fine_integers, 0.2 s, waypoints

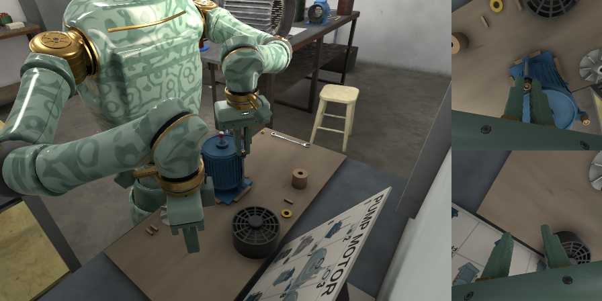R 539 -302 153, -1 0 -100, -76 65 1, 39. L 469 -63 167, -1 0 -100, -61 -79 0, 10. Base. Camera 802 -494 553, -54 60 -58, 77 64 -5
53876,-30238,15271,13092,-28474,-131,3864,46864,-6286,16718,-29702,10207,125,957,0,0,0

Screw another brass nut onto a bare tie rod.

53901,-30153,15257,13049,-28447,-101,3864,46842,-6225,16739,-24335,19924,79,856,63,-85,-5
